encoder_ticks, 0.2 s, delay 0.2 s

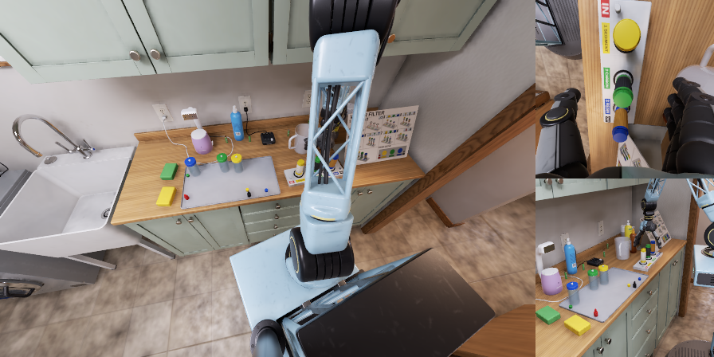R joints 17 25 -24 123 17 35 -44, 475 -329 1038, 0 0 -100, 98 -18 0, 152, tips 0 -89 177, 30 88 178, 0 87 179, -30 88 179. Torso joints 592. Camera 7 173 1733, 53 -24 -81, -41 -91 0
2246,2333,1770,3447,2244,2449,1552,152,0,-89,177,30,88,178,0,87,179,-30,88,179,592

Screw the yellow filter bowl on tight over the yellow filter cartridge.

2188,2264,1820,3442,2160,2501,1463,125,0,-75,176,30,71,177,0,71,178,-30,71,178,592
